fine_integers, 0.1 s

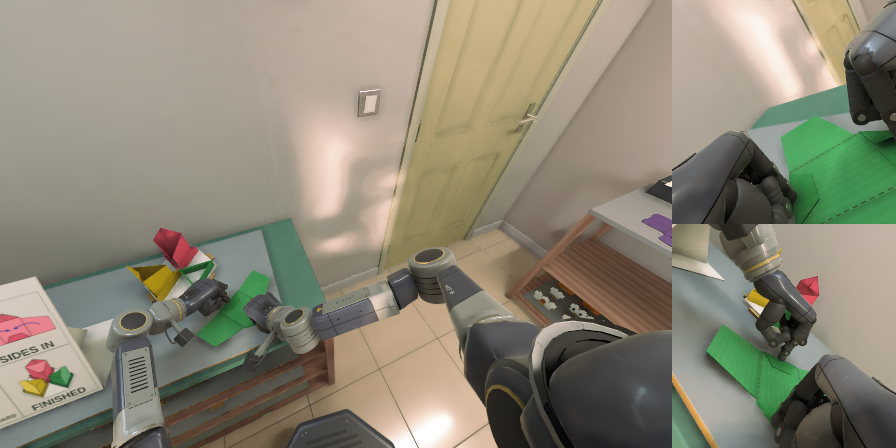R 428 133 26, 19 25 -95, 77 56 30, 0, tips 21 44 81, 17 46 124, 6 44 74, -10 40 66, -22 39 59. L 517 224 25, 22 -28 -94, -76 56 -34, 0, tips 21 -44 80, 17 -47 124, 6 -43 75, -10 -40 66, -22 -39 59. Base. Camera 109 -20 675, 70 -17 -70, -23 -97 0
42836,13328,2590,13632,27216,4814,0,2140,4353,8057,1743,4628,12399,587,4379,7438,-1014,3985,6598,-2235,3913,5950,51737,22354,2498,-13372,27080,-5403,0,2113,-4388,8027,1740,-4663,12400,592,-4344,7451,-1022,-4050,6588,-2246,-3920,5923,0,0,0

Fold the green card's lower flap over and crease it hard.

42885,13283,2253,13648,27250,4725,0,2144,4412,8071,1646,4712,12393,587,4359,7481,-1016,3982,6662,-2232,3920,5950,51717,22313,1268,-13445,27188,-5225,0,2113,-4416,8024,1540,-5263,12600,569,-4379,7440,-1022,-4050,6579,-2245,-3921,5916,-3,1,1
